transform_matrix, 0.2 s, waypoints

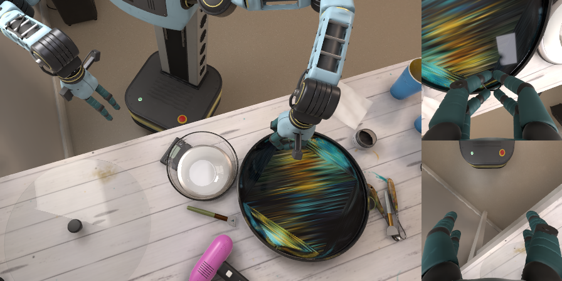R 436 37 85, 0 0 -100, 0 100 0, 112, tips 19 -66 131, 19 66 131, -19 66 131, -19 -66 131. L 303 554 105, 0 -1 -100, 31 -95 0, 0, tips 20 9 131, 19 -7 132, -19 -10 132, -19 11 132. Camera 649 479 812, -33 -13 -93, -45 89 4
right matrix: -1.000 -0.001 -0.001 0.436 -0.001 1.000 -0.002 0.037 0.001 -0.002 -1.000 0.085; gripper: 0.112; thumb: 0.019 -0.066 0.131; index: 0.019 0.066 0.131; middle: -0.019 0.066 0.131; ring: -0.019 -0.066 0.131
left matrix: 0.952 0.306 -0.003 0.303 0.306 -0.952 -0.006 0.554 -0.005 0.005 -1.000 0.105; gripper: 0.000; thumb: 0.020 0.009 0.131; index: 0.019 -0.007 0.132; middle: -0.019 -0.010 0.132; ring: -0.019 0.011 0.132

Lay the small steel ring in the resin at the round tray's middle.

right matrix: -1.000 0.000 -0.002 0.436 0.000 1.000 -0.002 0.036 0.002 -0.002 -1.000 0.085
left matrix: 0.987 0.162 0.000 0.363 0.162 -0.987 0.000 0.626 0.000 0.000 -1.000 0.083; thumb: 0.019 0.002 0.128; index: 0.019 0.002 0.127; middle: -0.019 -0.001 0.127; ring: -0.019 0.002 0.128
